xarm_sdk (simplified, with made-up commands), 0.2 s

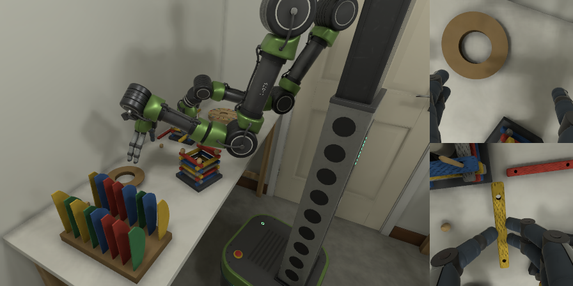R 460 191 877, 1 0 -100, -98 -22 -1, 8, tips 0 -12 144, 12 13 146, -12 12 147. L 463 420 903, 17 6 -98, 40 -91 2, 126, tips 0 75 145, 12 -74 146, -12 -74 147. Base. Camera -204 877 1381, 52 -70 -50, -78 -62 5
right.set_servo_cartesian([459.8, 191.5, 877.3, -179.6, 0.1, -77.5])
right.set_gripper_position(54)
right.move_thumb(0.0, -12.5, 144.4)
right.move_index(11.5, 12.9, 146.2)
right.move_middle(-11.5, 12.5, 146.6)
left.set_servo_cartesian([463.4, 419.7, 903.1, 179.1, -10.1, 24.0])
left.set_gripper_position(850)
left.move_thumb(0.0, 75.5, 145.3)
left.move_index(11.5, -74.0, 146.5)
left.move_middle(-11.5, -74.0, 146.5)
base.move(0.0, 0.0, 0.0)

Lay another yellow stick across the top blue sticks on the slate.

right.set_servo_cartesian([464.8, 124.9, 913.5, -180.1, 0.0, -76.2])
right.set_gripper_position(0)
right.move_thumb(0.0, 7.0, 134.9)
right.move_index(11.5, -3.1, 139.2)
right.move_middle(-11.5, -4.1, 139.3)
left.set_servo_cartesian([463.5, 419.9, 903.0, 179.1, -10.1, 24.0])
left.move_thumb(0.0, 75.4, 145.4)
left.move_index(11.5, -74.3, 146.4)
left.move_middle(-11.5, -74.3, 146.4)
